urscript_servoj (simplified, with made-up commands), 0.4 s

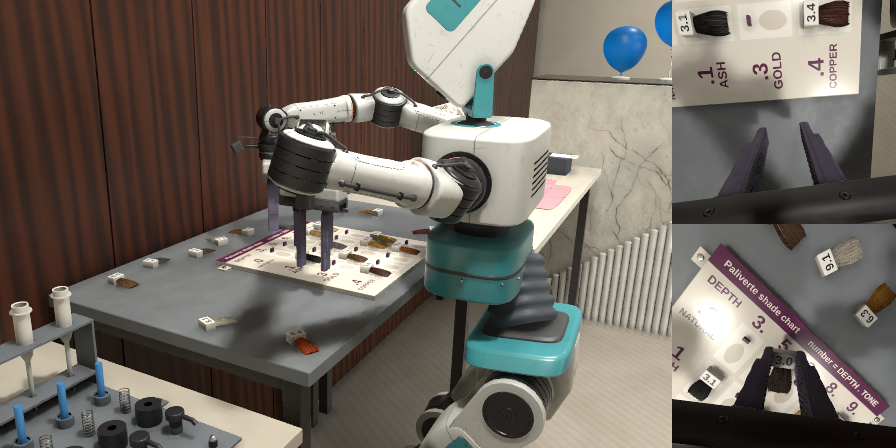R joints 107 -2 -109 52 -65 85 19, 553 9 59, 0 0 -100, 53 -85 0, 29. L joints 121 60 -108 132 -72 87 -20, 326 226 67, 0 -1 -100, -100 -2 0, 43. Torso joints 283. Base. Camera -259 1323 524, 42 -86 -29, -90 -44 1
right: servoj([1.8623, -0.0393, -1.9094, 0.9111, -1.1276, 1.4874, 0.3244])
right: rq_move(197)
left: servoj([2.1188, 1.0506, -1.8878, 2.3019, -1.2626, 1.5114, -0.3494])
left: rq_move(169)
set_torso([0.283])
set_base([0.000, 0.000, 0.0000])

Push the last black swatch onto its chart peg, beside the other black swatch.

right: servoj([1.8657, -0.1337, -1.9425, 0.9188, -1.0826, 1.4351, 0.9352])
right: rq_move(223)
left: servoj([2.1545, 1.4487, -1.9099, 2.2852, -1.3664, 1.7116, -0.1940])
